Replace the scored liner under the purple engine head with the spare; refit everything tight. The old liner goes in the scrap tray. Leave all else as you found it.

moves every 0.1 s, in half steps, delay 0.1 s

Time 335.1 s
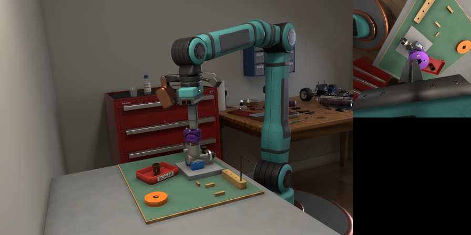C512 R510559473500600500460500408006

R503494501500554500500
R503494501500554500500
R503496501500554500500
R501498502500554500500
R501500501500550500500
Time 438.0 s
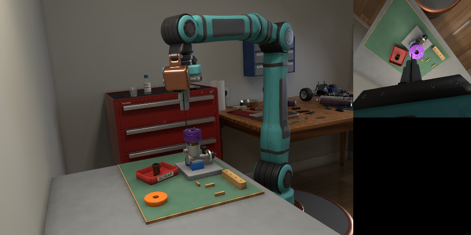C512 R504543470500600499597500474003

R501504502502546499500
R501504504500546500500
R500504504500546500500
R500504504500546500500
R499504503502546499500
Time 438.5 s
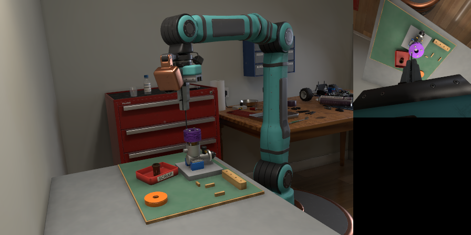C512 R503543470500600499585499448003

R499504503502546499500
R500504503503544500500
R500504503501544502500
R500504503501544501500
R500504503500546500500
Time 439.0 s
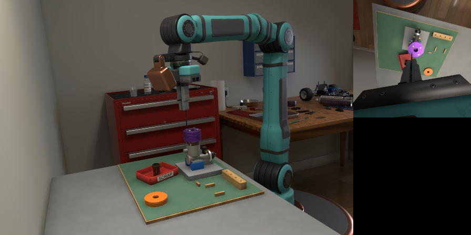C512 R503543470500600500567500426003

R500504503500546500500
R500504503500546500500
R500504503499546502500
R501504503499544502500
R501504503500532500500
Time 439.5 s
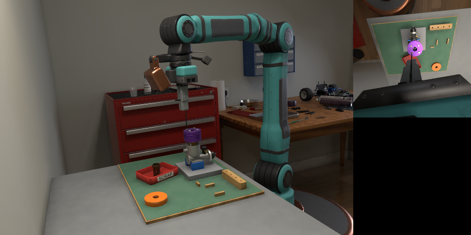C512 R503543471500600499542499409003

hold
hold
hold
R502502501
hold
hold
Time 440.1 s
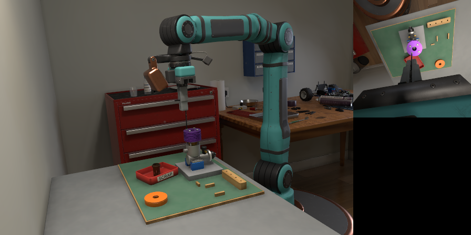C512 R503543471501600500535500406003

R502498501
R502492501499496502500
R503488499499466502500
R503484499499430502500
R504476500499392502500
R505472498499366502500
R506470499499354502500
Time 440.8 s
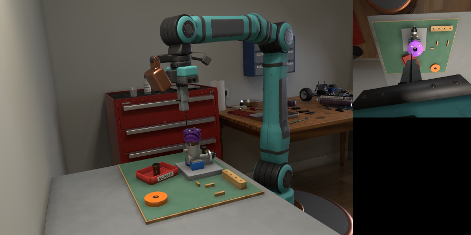C512 R503543470500600500565500424003

R506472500499346501500
R506476501500344500500
R506482504500344500500
R507488505502344500500
R504500504502344500500
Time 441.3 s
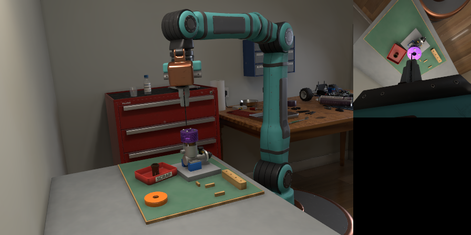C512 R504539470499600500599501513003

R505500503500344500500
R505500504500344500500
R505498506501344498500
R504498507501344499500
R502498508502344499500
